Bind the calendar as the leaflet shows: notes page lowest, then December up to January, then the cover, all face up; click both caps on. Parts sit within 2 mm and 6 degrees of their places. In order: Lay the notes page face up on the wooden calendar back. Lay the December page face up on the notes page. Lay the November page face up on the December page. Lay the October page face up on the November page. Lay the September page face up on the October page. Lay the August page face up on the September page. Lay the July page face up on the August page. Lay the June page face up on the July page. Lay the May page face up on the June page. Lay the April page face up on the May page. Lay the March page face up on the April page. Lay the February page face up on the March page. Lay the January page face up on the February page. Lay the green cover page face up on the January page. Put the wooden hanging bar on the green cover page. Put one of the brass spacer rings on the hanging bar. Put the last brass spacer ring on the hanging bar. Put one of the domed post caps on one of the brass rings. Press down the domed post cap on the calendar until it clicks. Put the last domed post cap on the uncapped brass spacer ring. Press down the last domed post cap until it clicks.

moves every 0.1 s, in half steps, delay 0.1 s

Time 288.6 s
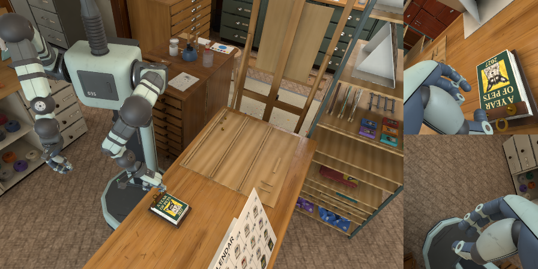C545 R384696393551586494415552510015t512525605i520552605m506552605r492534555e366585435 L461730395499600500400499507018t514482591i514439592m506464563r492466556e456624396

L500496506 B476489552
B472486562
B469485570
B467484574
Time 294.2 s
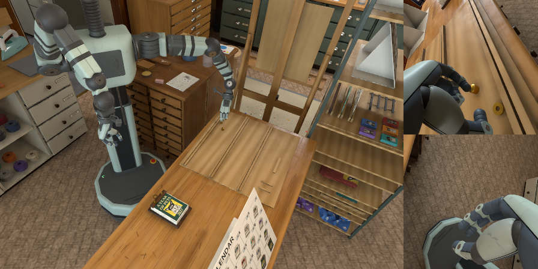C545 R420696430547586522423552463015t512525605i520552605m506552605r492534555e382585456 L539751533499600500521500598018t514482591i514439592m506464563r492466556e515649548

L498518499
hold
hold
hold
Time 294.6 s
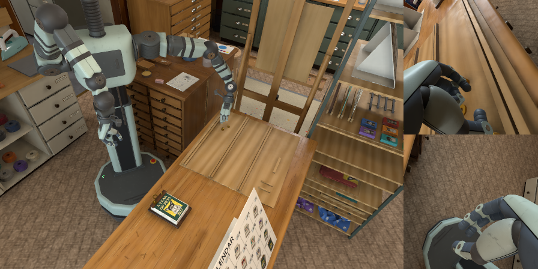C545 R420696430547586522423552463015t512525605i520552605m506552605r492534555e382585456 L540755534499600500523500597018t514482591i514439592m506464563r492466556e513653551

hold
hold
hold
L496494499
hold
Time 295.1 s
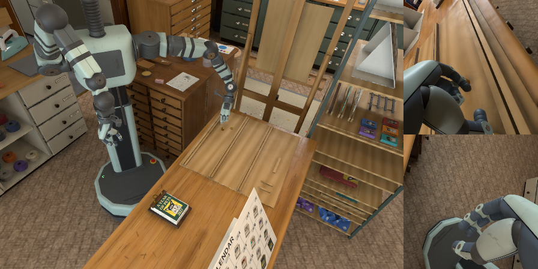C545 R420696430547586522423552463015t512525605i520552605m506552605r492534555e382585456 L540755534499600500523500597018t514482591i514439592m506464563r492466556e513653551

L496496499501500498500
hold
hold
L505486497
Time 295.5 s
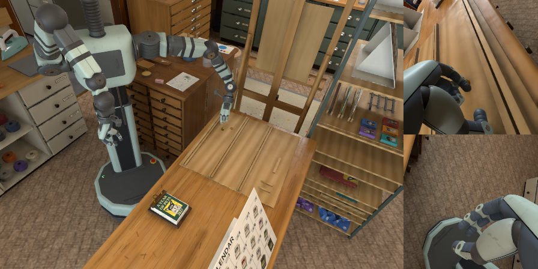C545 R420696430547586522423552463015t512525605i520552605m506552605r492534555e382585456 L539755534500600500523500597018t514482591i514439592m506464563r492466556e514653551

L518474494
L534470488
L543474484
L545478485
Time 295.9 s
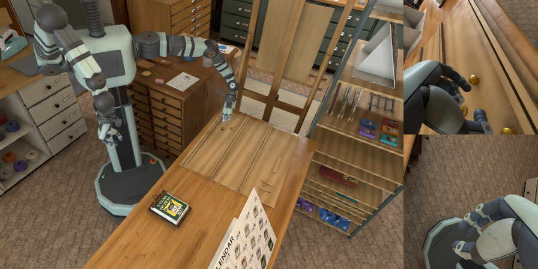C545 R420696430547586522423552463015t512525605i520552605m506552605r492534555e382585456 L544752532500600500523500597018t514482591i514439592m506464563r492466556e514652551

L545482487500500500500
L540484488
L534486490
L523488490
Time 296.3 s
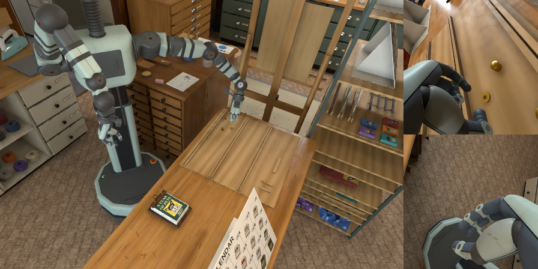C545 R421696430547586522423552463015t512525605i520552605m506552605r492534555e382585456 L554748530499600501523500597018t514482591i514439592m506464563r492466556e512656553

L510492494
hold
hold
hold
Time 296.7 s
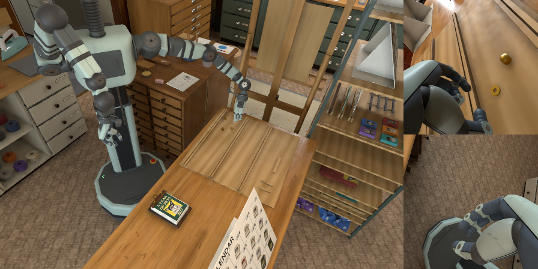C545 R420696430547586522423552463015t512525605i520552605m506552605r492534555e382585456 L558747529500600500523500597018t514482591i514439592m506464563r492466556e512658553

L494504492
L489514485
L485524479
L483528477
L483526477
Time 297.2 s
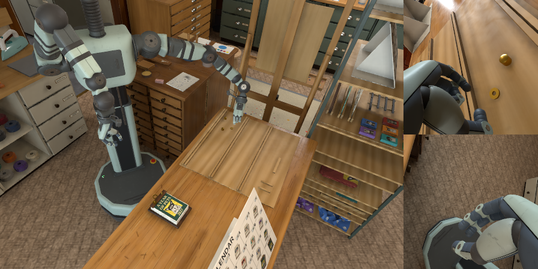C545 R420696430547586522423552463015t512525605i520552605m506552605r492534555e382585456 L557750526500600500523500597018t514482591i514439592m506464563r492466556e512660551

L488520482
L492508492
L494500498
hold
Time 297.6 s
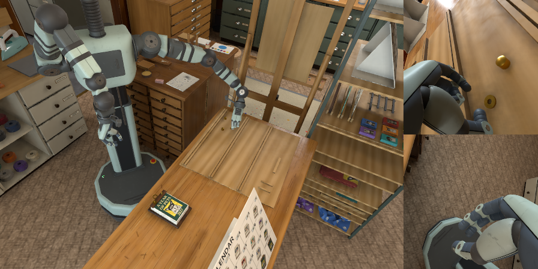C545 R420696430547586522423552463015t512525605i520552605m506552605r492534555e382585456 L555755522499600500523500597018t514482591i514439592m506464563r492466556e511663549

hold
L494498500
L493504502
L493506502
L493506504499500498500
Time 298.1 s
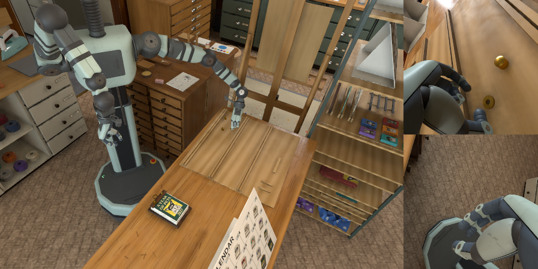C545 R420696430547586522423552463015t512525605i520552605m506552605r492534555e382585456 L554756523500600500523500597018t514482591i514439592m506464563r492466556e511663549

L493506502
L494508500
L496508501
L496508501
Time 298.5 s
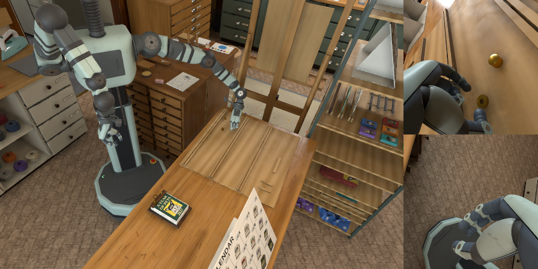C545 R420696430547586522423552462015t512525605i520552605m506552605r492534555e382585456 L554758523501600499523500597018t514482591i514439592m506464563r492466556e511666549

L496510501
L496510501
L496508501
L496508499
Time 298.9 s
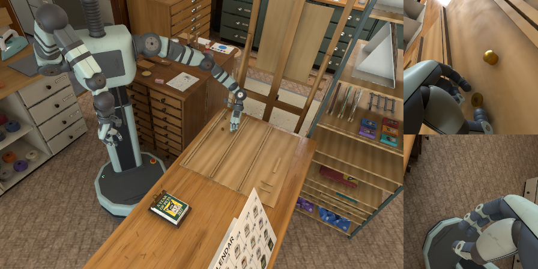C545 R420696430547586522423552463015t512525605i520552605m506552605r492534555e382585456 L554761523500600500523500597018t514482591i514439592m506464563r492466556e509669549

L496496501
hold
hold
hold
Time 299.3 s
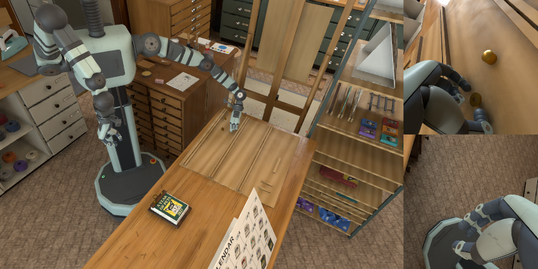C545 R420696430547586522423552463015t512525605i520552605m506552605r492534555e383585456 L554761523501600500523500597018t514482591i514439592m506464563r492466556e509670549

hold
hold
Lt500499500i500501500
Lt501496500i501505500
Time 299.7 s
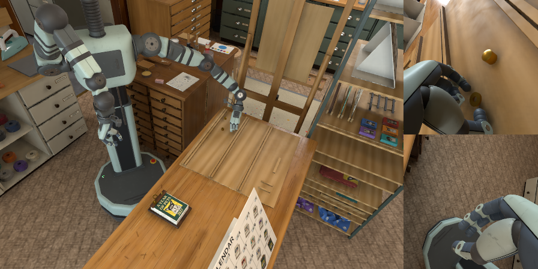C545 R420696430547586522423552462015t512525605i520552605m506552605r492534555e382585456 L554761523501600499523500597018t514482591i514439592m506464563r492466556e509670549

Lt501495500
Li501505500
Li500505500
Li500505500
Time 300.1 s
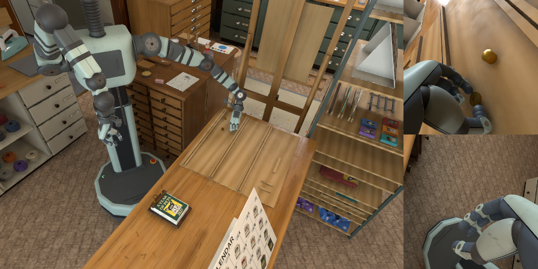C545 R420696430547586522423552463015t512525605i520552605m506552605r492534555e382585456 L554761523501600500523500597010t514477591i515445592m506464563r492466556e509670549

Lt500498500i500505500
Lt500497500i501505500
Lt500496500i501505500
Lt500500499i500501499
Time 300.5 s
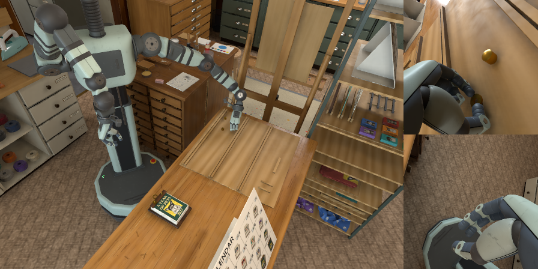C545 R420696430547586522423552463015t512525605i520552605m506552605r492534555e382585456 L554761523501600499523500597006t515475591i515450592m506464563r492466556e509670549

Lt500498498i500503498m500500498r500500498
L496500501t500497498i500504497m500500497
Lt501496498i501504498r500500497
Lt500496499m500500497
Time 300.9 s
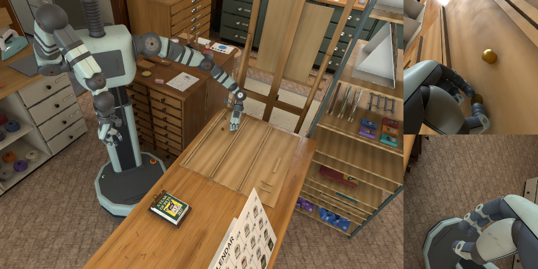C545 R420696430547586522423552463015t512525605i520552605m506552605r492534555e382585456 L554761523501600500523500597006t515475590i515450592m506464560r492466554e509670549

Li501505498m500500497r500500498
L496500499r500500498
Lm500500497r500500498
hold
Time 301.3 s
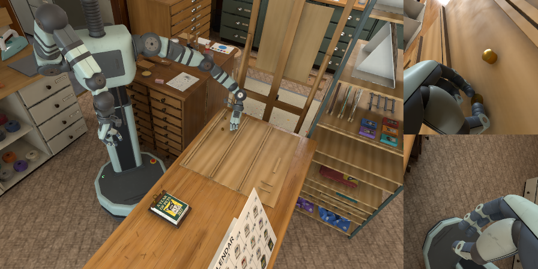C545 R420696430547586522423552463015t512525605i520552605m506552605r492534555e382585456 L554761523501600500523500597006t515475590i515450592m506464557r492466551e509670549

Lr500500498
Lm500499499r500499498
hold
Lm500499499
L496494499t500495498i501506497r500499499
L496488499m500500499
L496480499m500500499r499499499
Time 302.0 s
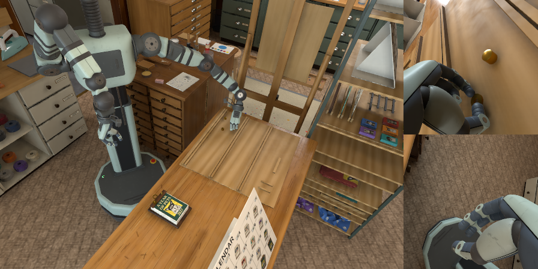C545 R420696430547586522423552463015t512525605i520552605m506552605r492534555e383585456 L554761523501600500523500597006t515475591i515450592m506462554r492465548e509670549

L496476501m500500499
L496472499
L496470499
L496462499
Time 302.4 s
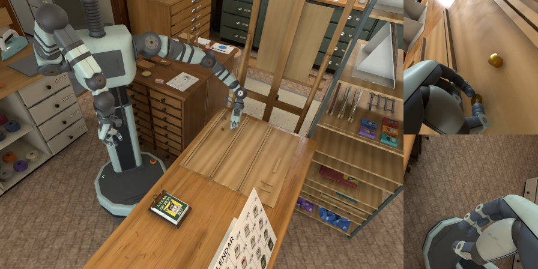C545 R420696430547586522423552463015t512525605i520552605m506552605r492534555e382585456 L554757523501600500523500597006t515475591i515450592m506463553r491464548e511664549

L496456499
L496450501
L495450503e510460492
L495450503
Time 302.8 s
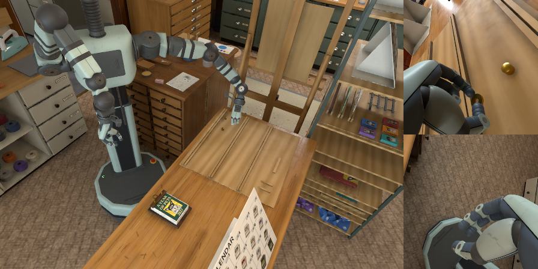C545 R421696430547586522423552463015t512525605i520552605m506552605r492534555e382585456 L554749523501600499523500597006t515475591i515450592m506463553r491464548e514654550

L496448501
L496448501
L495450503
L495464505
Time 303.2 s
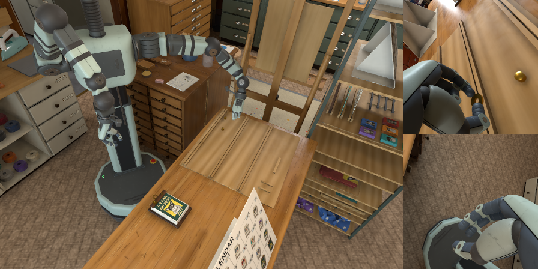C545 R420696430547586522423552463015t512525605i520552605m506552605r492534555e382585456 L554739523501600499523501597006t515475591i515450592m506463553r491464548e515646546

L495482503
hold
hold
hold
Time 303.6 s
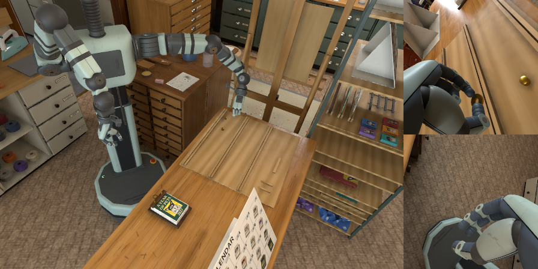C545 R420696430547586522423552463015t512525605i520552605m506552605r492534555e382585456 L554735523500600499523500597006t515475591i515450592m506463553r491464548e516643545

hold
B500500498
B501499491
B502498479
L494496498 B504497465
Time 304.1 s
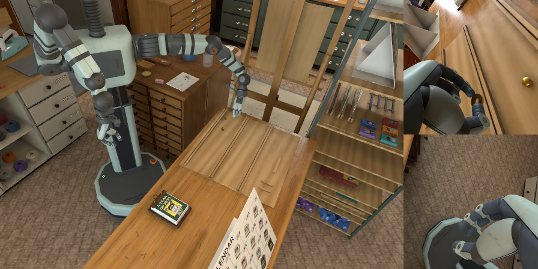C545 R419696429547586521422552464015t512525605i520552605m506552605r492534555e382585455 L554735520500600499524501597006t515475591i515450592m506463553r491464548e516643543

B505496452
B506495441
B507495434
B508494428
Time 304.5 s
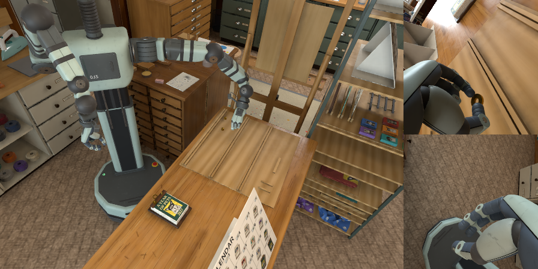C545 R403696422550586514418552476015t512525605i520552605m506552605r492534555e372585454 L550735492500600499539500592006t515475591i515450592m506463553r491464548e516643523

B508494425
B508494423
B507494426
B507494431
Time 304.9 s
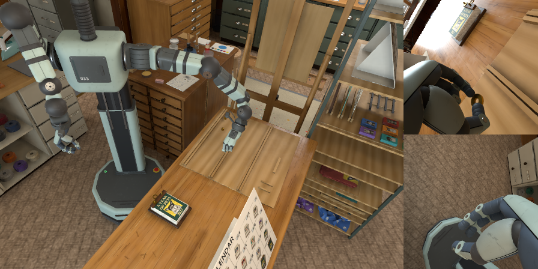C545 R379696417552586503415552495015t512525605i520552605m506552605r492534555e355585455 L538735452500600499558500581006t515475591i515450592m506463553r491464548e512643491

B507494437
B506495446
B504497459
B503498472
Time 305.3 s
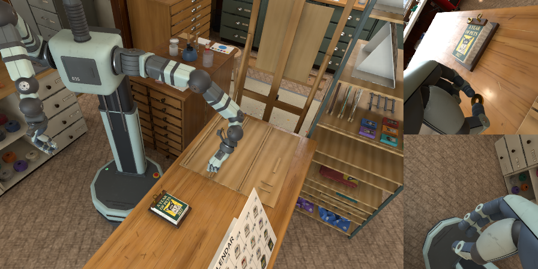C545 R358696417552585494415552510015t512525605i520552605m506552605r492534555e342585459 L521735424500600500572500570006t515475591i515450592m506463553r491464548e502643465

B501499485
hold
hold
hold
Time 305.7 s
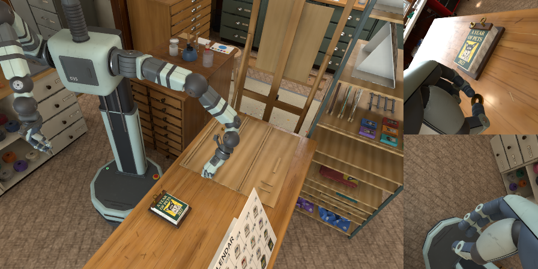C545 R355696418551586492415552513015t512525605i520552605m506552605r492534555e338585461 L517735419500600499574500567006t515475591i515450592m506463553r491464548e498643458

hold
L494496500500498500500
L489498501500492500500
L484498500500482500500
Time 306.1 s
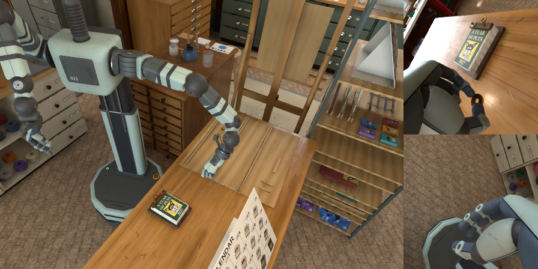C545 R355696418551586492415552513015t512525605i520552605m506552605r492534555e338585461 L517735418500600499573500568006t515475591i515450592m506463553r491464548e498642458

L478498496500472500500
L472498495500466500500
L470498494500462500500
L470500494500462500500
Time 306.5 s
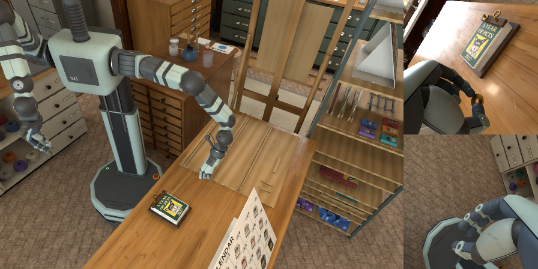C545 R355696418551586492415552513015t512525605i520552605m506552605r492534555e338585461 L512735417500600500557500582006t515475591i515450592m506463553r491464548e495637452

L472500495500462500500
L472500495500462500500
L471500492500462500500
L470500494500462500500
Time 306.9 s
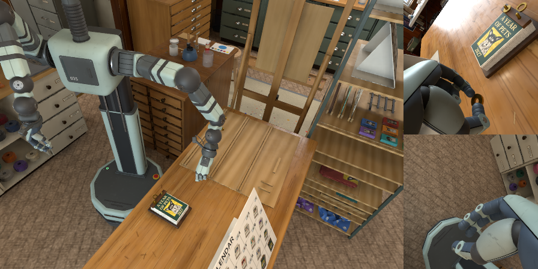C545 R355696418551586492415552513015t512525605i520552605m506552605r492534555e338585461 L507736415500600500532500595006t515475591i515450592m506463553r491464548e491630447

L470498494498462499500
L470500494500462500500
L471500492500462500500
L471500492500462500500
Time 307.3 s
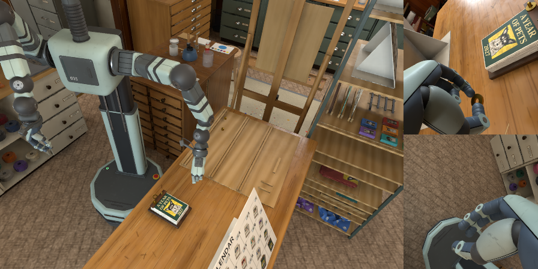C545 R355696418551586492415552513015t512525605i520552605m506552605r492534555e338585461 L501736414500600500504500600006t515475591i515450592m506463553r491464548e487625444

L471500492500462500500
L471500492500462500500
L471500492500462500500
L471500492500462500500
